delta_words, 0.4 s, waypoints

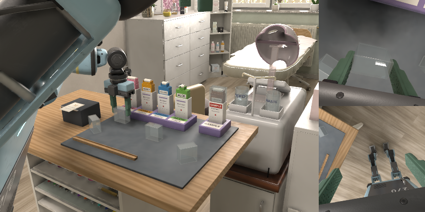R 55 28 528, 0 100 0, 17 0 -99, 110. L -163 451 1096, 0 100 0, 83 0 -56, 58. Base. Camera 534, -1 37 93, 100 4 0

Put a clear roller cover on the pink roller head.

R right 0 L right 20 up 109 away 96 tipaway 0 close 2 B500500500
